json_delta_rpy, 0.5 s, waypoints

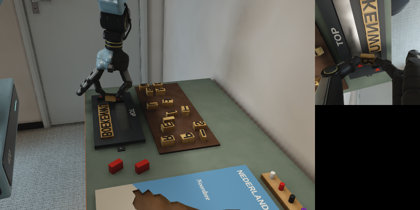R 461 398 64, -12 5 -99, -92 37 13, 36, tips 0 -31 176, 30 110 169, 0 29 178, -30 111 168. Camera 285 -516 536, 32 81 -50, 93 -37 1

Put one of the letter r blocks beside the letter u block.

{"arm": {"position": {"x": -29.6, "y": 16.9, "z": -8.7}, "rotation": {"roll": 0.1, "pitch": 0.3, "yaw": 14.0}, "grip": 0.14, "thumb": {"thumb_x": 0.0, "thumb_y": 3.6, "thumb_z": -0.8}, "index": {"index_x": 0.0, "index_y": 5.0, "index_z": -3.8}, "middle": {"middle_x": 0.0, "middle_y": -6.0, "middle_z": -1.5}, "ring": {"ring_x": 0.0, "ring_y": 3.1, "ring_z": -2.8}}}
